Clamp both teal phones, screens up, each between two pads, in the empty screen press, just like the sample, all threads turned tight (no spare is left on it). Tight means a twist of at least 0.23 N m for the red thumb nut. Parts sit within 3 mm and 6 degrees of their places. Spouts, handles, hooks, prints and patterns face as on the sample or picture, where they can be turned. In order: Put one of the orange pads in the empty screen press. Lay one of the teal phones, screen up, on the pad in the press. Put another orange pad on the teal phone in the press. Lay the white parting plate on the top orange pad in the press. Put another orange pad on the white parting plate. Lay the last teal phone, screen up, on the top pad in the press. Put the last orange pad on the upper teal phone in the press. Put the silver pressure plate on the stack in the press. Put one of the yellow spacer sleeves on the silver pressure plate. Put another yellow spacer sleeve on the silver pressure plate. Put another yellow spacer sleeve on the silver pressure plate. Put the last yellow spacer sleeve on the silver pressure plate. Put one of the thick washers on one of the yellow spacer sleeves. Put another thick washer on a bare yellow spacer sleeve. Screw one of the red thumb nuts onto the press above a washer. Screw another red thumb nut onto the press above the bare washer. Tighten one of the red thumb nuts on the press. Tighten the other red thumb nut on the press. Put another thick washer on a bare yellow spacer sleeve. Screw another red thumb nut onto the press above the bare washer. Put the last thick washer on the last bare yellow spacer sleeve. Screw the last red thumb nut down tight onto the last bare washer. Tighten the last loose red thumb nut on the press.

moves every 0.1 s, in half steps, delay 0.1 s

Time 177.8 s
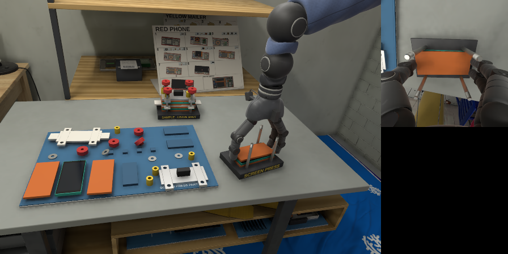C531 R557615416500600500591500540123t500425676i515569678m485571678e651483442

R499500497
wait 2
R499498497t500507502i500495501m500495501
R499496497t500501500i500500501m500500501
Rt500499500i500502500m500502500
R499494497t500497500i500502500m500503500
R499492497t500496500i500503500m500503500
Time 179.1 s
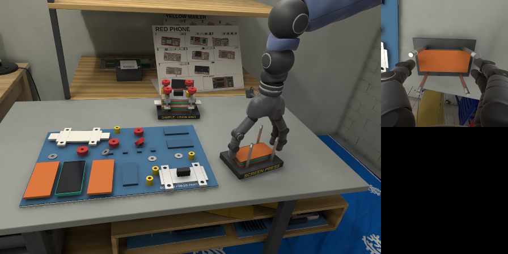C531 R557612415500600500591500541135t500420676i515578678m485577679e652484442

R499492497
hold
R499496497
hold
hold
hold
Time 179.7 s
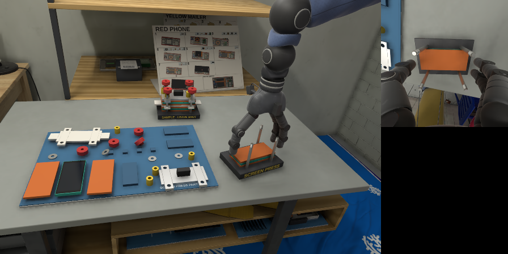C531 R557610416500600500591500541134t500421676i515578678m485577679e653483442

hold
R499486497t500509500i500491500m500493499
R499468497t500512500i500487500m500489499
R499440497t500511500i500488500m500489499e518470487
R495418497t500507500i500487500m500488500e519456483
R475406500t500505500i500487500m500487500e495450484
R449414501500502500500t500505500i500487500m500487500e469452490
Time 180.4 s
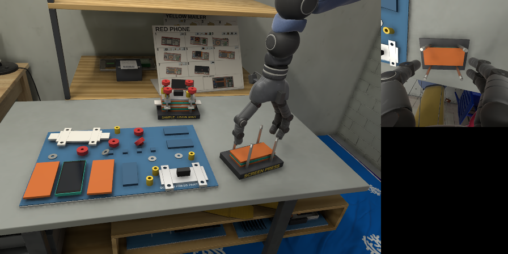C531 R557599416499600500591501541108t500433676i515563678m485564678e655476439

R416444506498512499500t500507500i500488500m500487500
R397476509498522499500t500508500i500489500m500489500
R388494508500532500500t500509500i500495500m500495500
R388496508500538500500t500509500i500496500m500496500e392494509
R389496507502540501500t500510500e394496505
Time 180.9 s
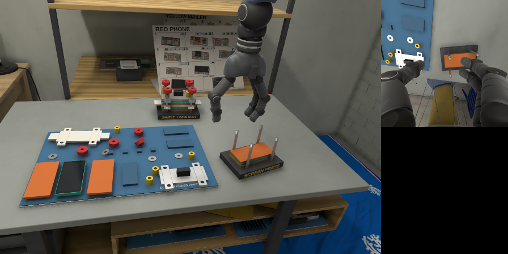C531 R536587418500600500596500527080t500443676i515546678m485547678e636468440

R389496507502542501500t500501500e398500503
R390498508501546503500t500504500i500495500m500494500e403508501
R389496509501550503500t500501500i500499500m500499500
R389498509502550501500t500507500i500497500m500497500
R389498509502552501500t500503500i500502500m500502500e401510488
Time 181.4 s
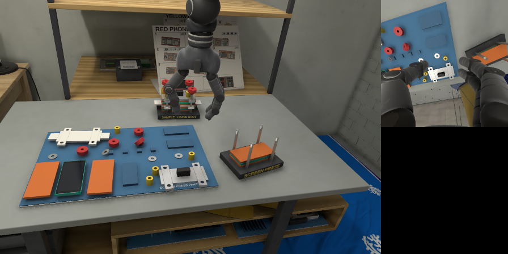C531 R506587421500600499599500486068t500451676i515542678m485542678e607467440

R386498507501554503500e397490475
R388496508501554503500e401490472
R389494509502552501500e402508475
R389500509502552501500e403528478
R390508508501552503500e405536477
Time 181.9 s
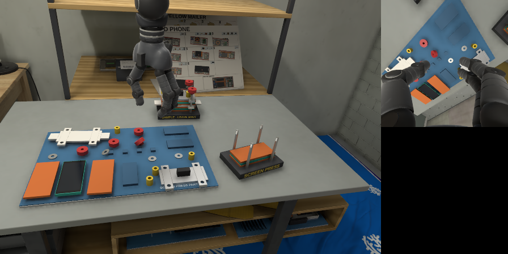C531 R477587424501600499581499442067t500454676i515544678m485544678e580467434

R392516509501552503500
R395524508502550501500e399532464
R395534508502548501500e395528455
R398544507503546502500e399542455
R407554507503544502500
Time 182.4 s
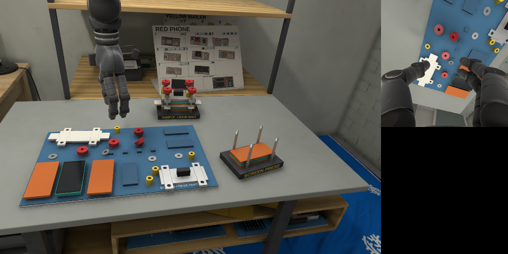C531 R448593427501600499547498412067t500454676i515544678m485544678e553474425

R415560508503538502500
R424560508503532502500
R437552506502526501500
R451540502502520501500
R469524501503512502500
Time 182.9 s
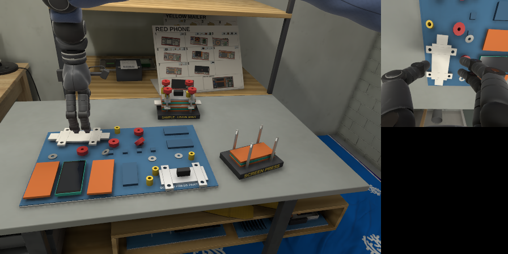C531 R427608430501600499515499401067t500454676i515544678m485544678e531491414

R484514500
R493504501501502503500
hold
hold
R499498497
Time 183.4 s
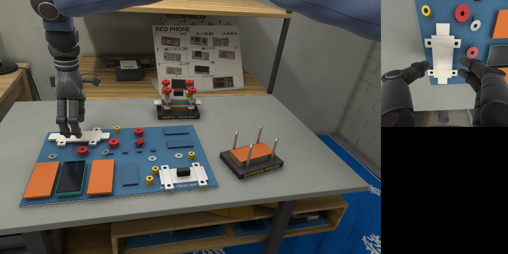C531 R422612430500600499509500400067t500454676i515544678m485544678e527495412

hold
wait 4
R501498498
hold
hold
R502496497
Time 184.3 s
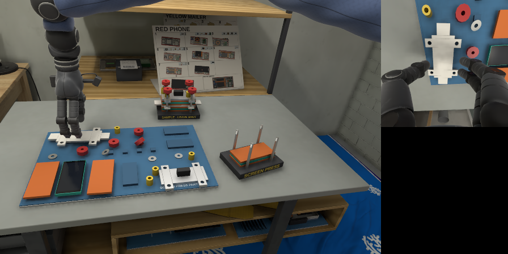C531 R422612430500600500509500400067t500454676i515544678m485544678e527495412

hold
R501498498
R501502498
R501506498500498500500
R501508498500496500500
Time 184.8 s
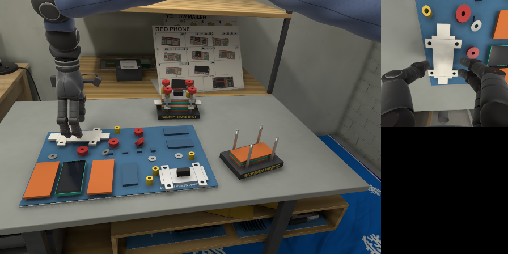C531 R422612430500600500509500400067t500454676i515544678m485544678e527495412

R503508499
R503508499502496501500
R501508498
R501510498500496500500
R501510498
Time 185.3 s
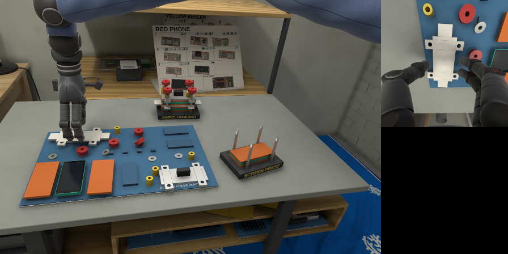C531 R422615431499600500512500401067t500454676i515544678m485544678e527497413

R501508498
R499508497
R501508498
R501510498
R501510498
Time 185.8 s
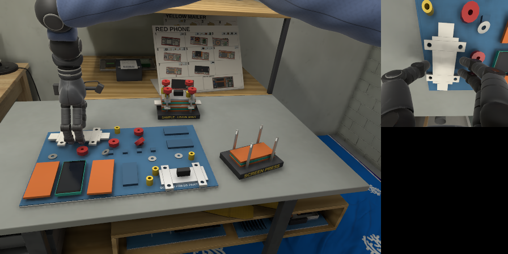C531 R422618431500600500513500401067t500454676i515544678m485544678e527499413

R500510496
R500508496
R499506497
R501504498
hold
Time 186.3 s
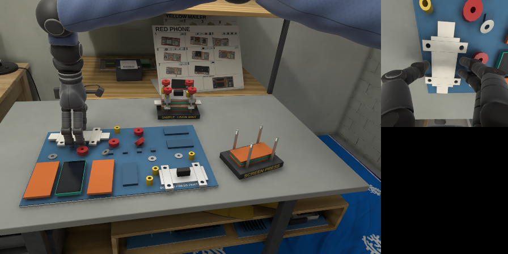C531 R422621431500600500513500401067t500454676i515544678m485544678e526501413

R501498498
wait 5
Rt500502500i500499500m500499500
Rt500505500i500495500m500495500
hold
Rt500505500m500495500
Rt500505500i500495500m500495500
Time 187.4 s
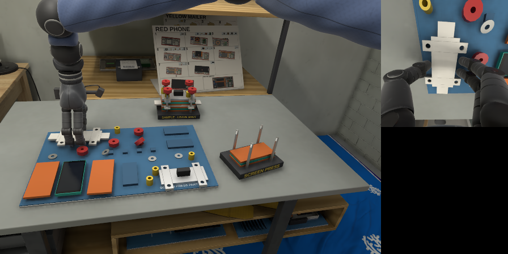C531 R422621431500600499513500401060t500458677i515541678m485540678e526501413

Rt500499500i500495500m500495500
Rt500499500m500501500
Ri500495500m500501500
Ri500495500
hold
Rt500502500i500499500m500499500
Rt500507499i500496499m500495499
Rt500511498i500492499m500492499
Rt500512497i500490498m500491498
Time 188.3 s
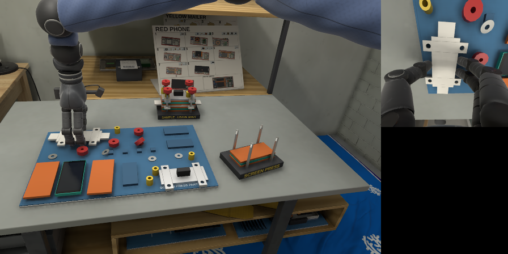C531 R422621431500600499513499401055t500460677i515538678m485538678e526501413

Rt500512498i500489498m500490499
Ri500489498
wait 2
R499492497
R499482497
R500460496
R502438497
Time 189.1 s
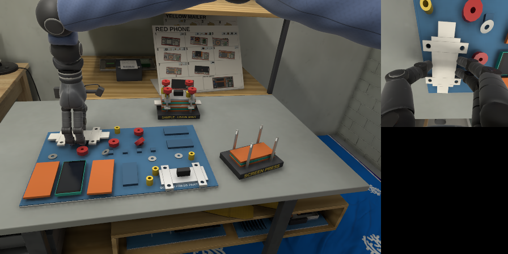C531 R422620431500600500513500401053t500461677i515537678m485537678e526500413

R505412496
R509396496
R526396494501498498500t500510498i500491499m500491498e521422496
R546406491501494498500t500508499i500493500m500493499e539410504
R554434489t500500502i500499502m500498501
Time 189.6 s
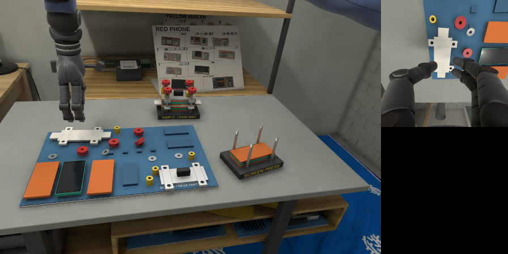C531 R425599431499600500514500401031t500473674i515526676m485527677e532485413

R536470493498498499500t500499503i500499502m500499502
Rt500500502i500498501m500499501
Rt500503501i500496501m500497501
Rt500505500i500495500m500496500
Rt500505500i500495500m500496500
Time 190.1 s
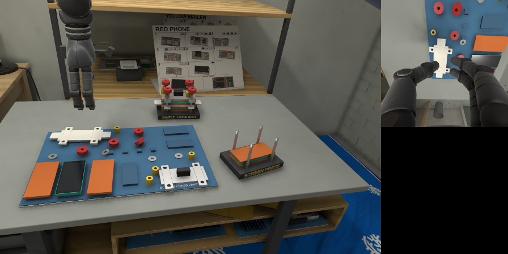C531 R432590430500600500516500401023t500477677i515522678m485523678e539476416

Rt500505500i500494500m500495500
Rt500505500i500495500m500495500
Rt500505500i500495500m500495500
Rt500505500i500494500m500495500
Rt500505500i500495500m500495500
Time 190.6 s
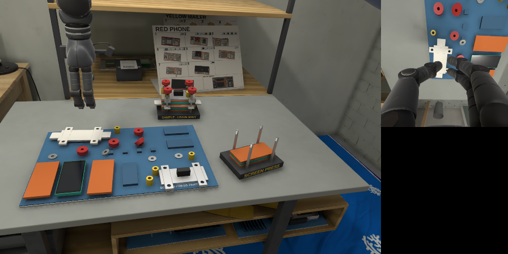C531 R432590430500600500516500401008t500484677i515514678m485516678e539476416

Rt500499500i500502500m500500501
Rt500488500i500512500m500510500
Rt500479500i500521500m500519500
Rt500474500i500526500m500525500
Rt500478500i500523500m500522500
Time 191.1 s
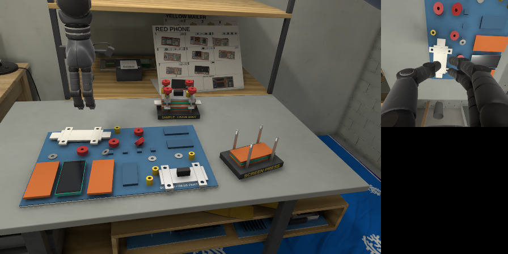C531 R432590430500600500516500401022t500477677i515521678m485522678e539476416

hold
hold
hold
Rm500501500
hold
hold
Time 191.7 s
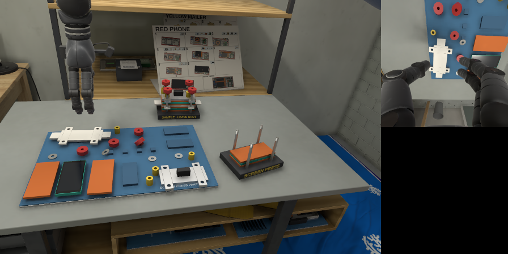C531 R432590430500600500516500401066t500455677i515544678m485543678e539476416

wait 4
R497498496
hold
hold
hold
R497506498
R492516498
R484538500
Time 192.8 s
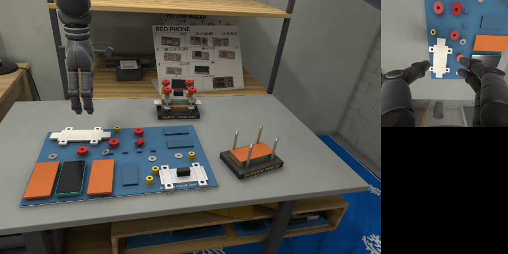C531 R432591430500600500516500401066t500455677i515544678m485543678e538476416

R477554503500502500500
R472566505
R471564507502504501500
R477554503
R483540502
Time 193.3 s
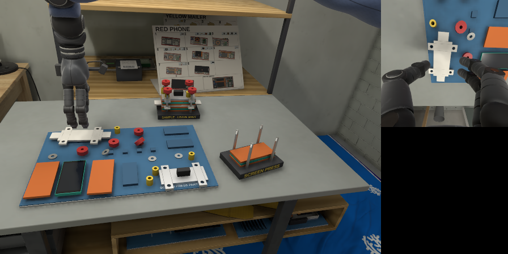C531 R426605431500600499514499401066t500455677i515544678m485543678e530487413

R488526500
R494514499
R497506498
hold
hold
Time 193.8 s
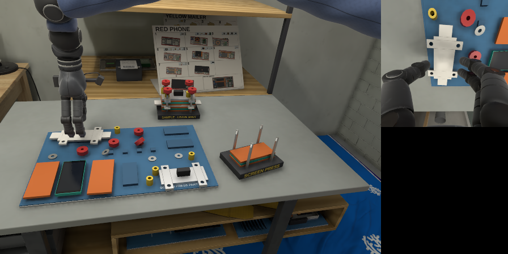C531 R423612432500600500514500401066t500455677i515544678m485543678e527493412

hold
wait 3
R501506498
R501514498
R501524498
R501526498500502500500
